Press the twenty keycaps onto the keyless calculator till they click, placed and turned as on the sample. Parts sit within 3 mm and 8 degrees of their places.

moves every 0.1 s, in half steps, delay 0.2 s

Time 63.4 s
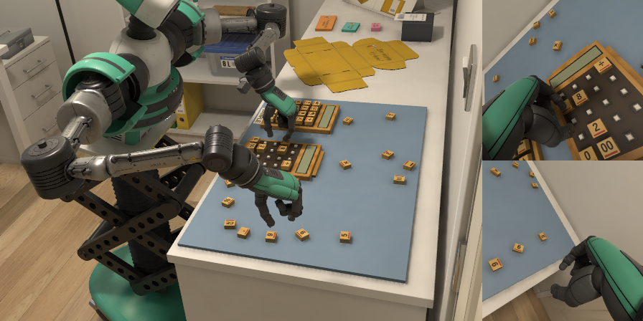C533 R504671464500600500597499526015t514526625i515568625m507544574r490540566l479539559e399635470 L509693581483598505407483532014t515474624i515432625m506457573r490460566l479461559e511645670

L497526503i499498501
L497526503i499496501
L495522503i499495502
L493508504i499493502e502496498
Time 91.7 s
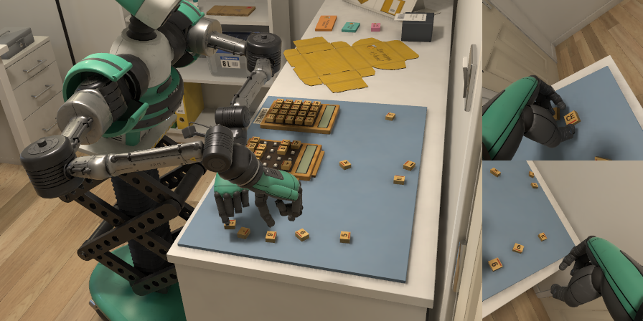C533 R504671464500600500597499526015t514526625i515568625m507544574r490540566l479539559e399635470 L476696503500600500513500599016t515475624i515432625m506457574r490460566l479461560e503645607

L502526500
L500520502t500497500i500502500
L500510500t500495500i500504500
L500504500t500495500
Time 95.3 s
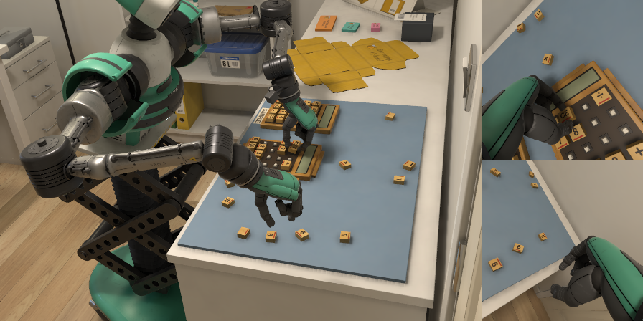C533 R504671464500600500597499526015t514526625i515568625m507544574r490540566l479539559e399635470 L519695569469595510410468530007t516468624i515437625m507455563r490458556l478458551e515638657

L498504500t500497499i500503499
Lt500501500i500499500
L500502500t500501500i500499500
Lt500502500i500498500
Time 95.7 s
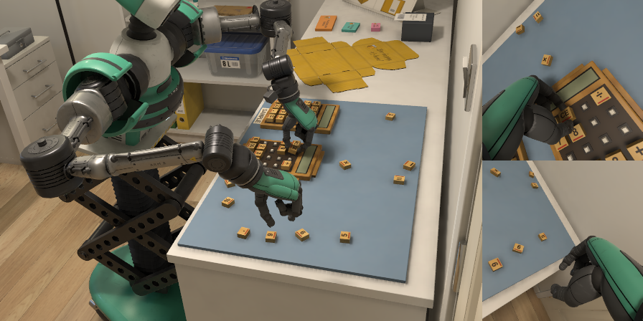C533 R504671464500600500597499526015t514526625i515568625m507544574r490540566l479539559e399635470 L519696569470595509411469532008t516468624i515436625m507455563r490458556l478458551e515639658

Lt500502500
Li500499500
L498494500500500498500t500502500m500501502r500501502l500501501
L496488501499500496500t500502500m500501506r500501504l501502503
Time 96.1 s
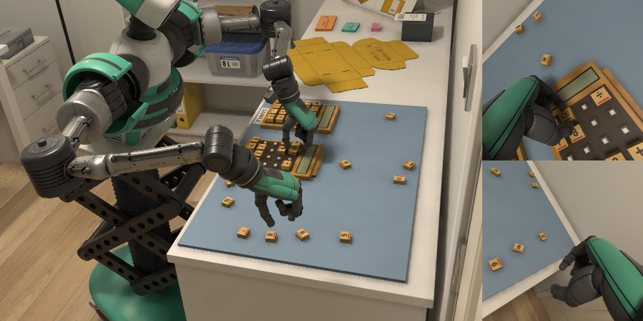C533 R504671464500600500597499526015t514526625i515568625m507544574r490540566l479539559e399635470 L519696569470595509411469532011t515471624i515434625m507455563r490458556l478458551e515639658

L495482503498500492500t500503500i500499500m500502507l501502506
L491480504498500490500m500501507r500501506l500500504
L483482506497498486500m499500505l500501502
L477488507497498486500m499499504r500501505l500500502
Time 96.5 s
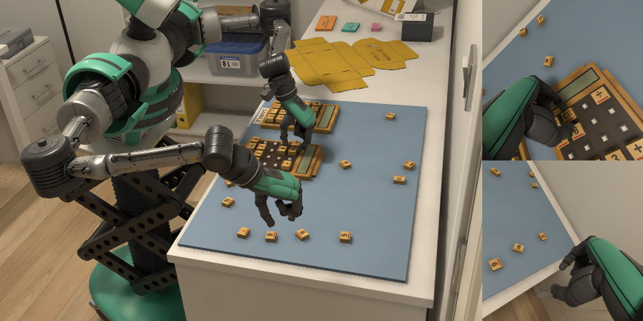C533 R504671464500600500597499526015t514526625i515568625m507544574r490540566l479539559e399635470 L518693569474596508409472532013t515473624i515433625m507457569r490459560l478460555e515638658

L475494508497500488500i500499500r500500502
L481500506498500492500r500500502
L488506503l501500502
L496510501500500498500m500500501
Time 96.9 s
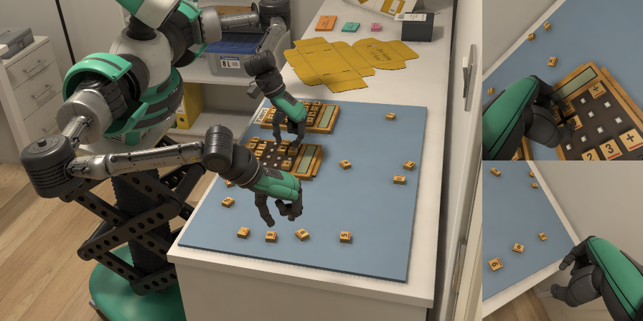C533 R504671464500600500597499526015t514526625i515568625m507544574r490540566l479539559e399635470 L514691570482598506407481532015t515474624i515432625m506457573r490460565l478460557e514637660

L498516500
L500518500l500501501
L498520500e500502500
L497526503i499499501
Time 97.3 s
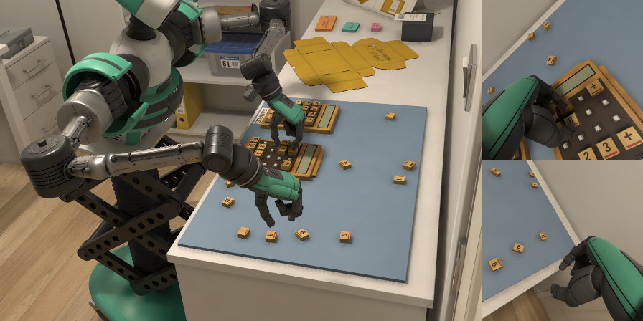C533 R504671464500600500597499526015t514526625i515568625m507544574r490540566l479539559e399635470 L513693571484599505407483532014t515474624i516433624m506457574r490460566l479460559e514638660

L497524503i499498502
L495520503
L495506503503500505500i499495503
L495492503i499494502
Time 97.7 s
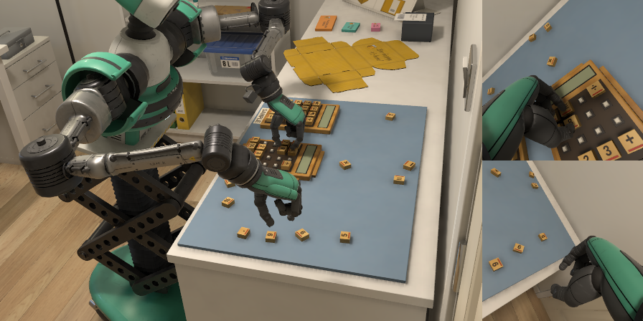C533 R504671464501600500597499526015t514526625i515568625m507544574r490540566l479539559e399634470 L514694570486599504406485532013t515474624i515436624m506457574r490460566l478461560e514637660

L498480502i500494502
L502470500i500496501
L504476499i500500499
Li500502499
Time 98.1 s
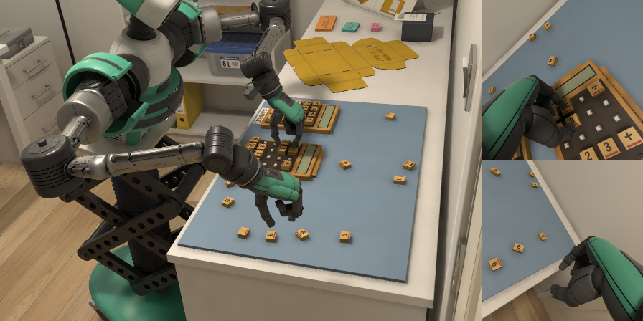C533 R504671464500600500597500526015t514526625i515568625m507544574r490540566l479539559e399635470 L514691571484599505407483532016t515474624i515430627m506457574r490460566l478461560e514637660

Li500502499
L500500500
L500498500t500501501
L510488498500502498500
L523478493500506498500t500501500
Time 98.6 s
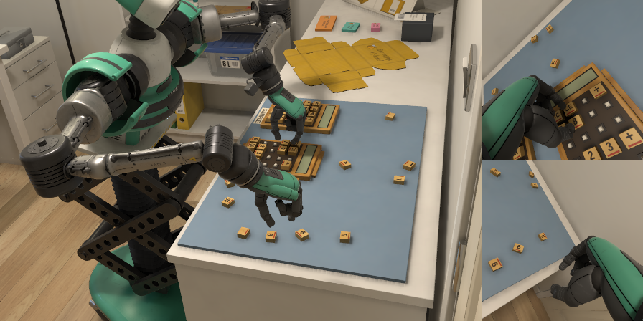C533 R504671464500600500597499526015t514526625i515568625m507544574r490540566l479539559e399634470 L514689570484598506407483532015t515474624i515432626m506457574r490460566l478461560e514636660

L542474486500508498500
L560478482499510496500e500488500
L579484476497514495500e501490494
L592486473497514495500
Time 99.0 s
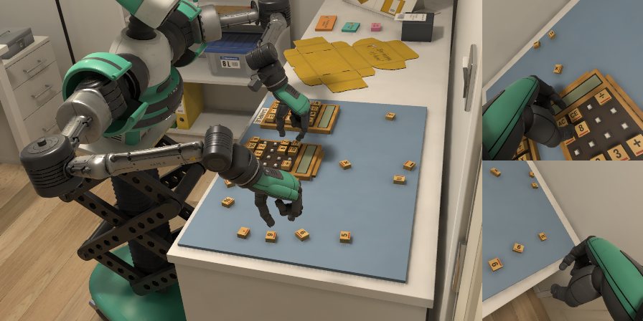C533 R504671464500600500597499526015t514526625i515568625m507544574r490540566l479539559e399634470 L519686569485599506408484535016t515475624i515432626m506457574r490460566l478461560e514634660

L606490470496516493500
L615496466496516493500
L621502464496518493500e504508462
L623506464496518493500e504508452
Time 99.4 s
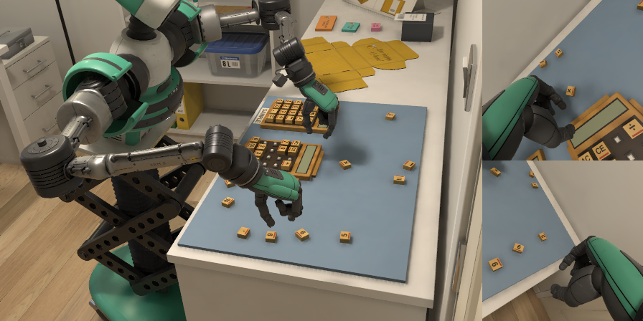C533 R504671464500600500597499526015t514526625i515568625m507544574r490540566l479539559e399635470 L538683563489599506412488545016t515475624i515432626m506457574r490460566l478461560e515634657

L624512466494518491500e502514446
L617518465494516493500
L608522469494516493500
L594528473494514493500
